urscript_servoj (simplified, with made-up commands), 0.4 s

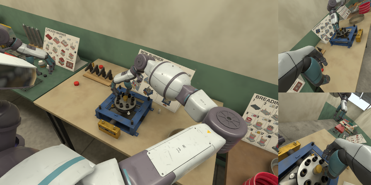R joints 118 38 -88 102 114 -63 -46, 656 12 150, -1 0 -100, -24 97 0, 34, tips 13 34 152, 34 89 154, 9 89 155. L joints 92 105 -56 129 106 -54 -11, 500 436 239, 0 1 -100, -82 57 1, 37, tips 22 -29 154, 34 -87 155, 9 -86 154. Torso joints 389. Base. Camera 102 -351 768, 67 30 -68, 46 -88 6
right: servoj([2.0521, 0.6608, -1.5355, 1.7804, 1.9821, -1.1015, -0.8038])
right: rq_move(182)
right: set_thumb([0.013, 0.034, 0.152])
right: set_index([0.034, 0.089, 0.154])
right: set_middle([0.009, 0.089, 0.155])
left: servoj([1.6069, 1.8355, -0.9746, 2.2544, 1.8464, -0.9469, -0.1906])
left: rq_move(176)
left: set_thumb([0.022, -0.029, 0.154])
left: set_index([0.034, -0.087, 0.155])
left: set_middle([0.009, -0.086, 0.154])
set_torso([0.389])
set_base([0.000, 0.000, 0.0000])

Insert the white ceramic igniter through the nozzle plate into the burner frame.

right: servoj([2.0451, 0.7127, -1.5290, 1.8097, 1.9884, -1.1158, -0.8222])
right: rq_move(152)
right: set_thumb([0.024, 0.021, 0.154])
right: set_index([0.034, 0.090, 0.155])
left: servoj([1.6074, 1.8348, -0.9737, 2.2529, 1.8474, -0.9484, -0.1911])
left: set_thumb([0.021, -0.029, 0.154])
left: set_middle([0.009, -0.087, 0.155])
set_base([0.000, 0.000, -0.0005])
